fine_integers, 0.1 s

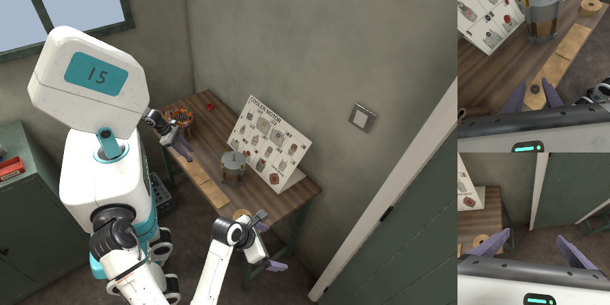R 490 -297 1022, 61 3 -79, 4 -100 0, 128. L 319 348 841, 52 -27 -81, -46 -89 0, 44. Camera 243 -632 1891, 19 65 -73, 96 -28 0
48960,-29673,102157,-29627,-672,-10046,12800,31851,34797,84105,27718,-6797,8965,4405

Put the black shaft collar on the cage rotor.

48972,-29693,102132,-29626,-671,-10046,12800,31879,34891,83408,27756,-6827,8917,4405
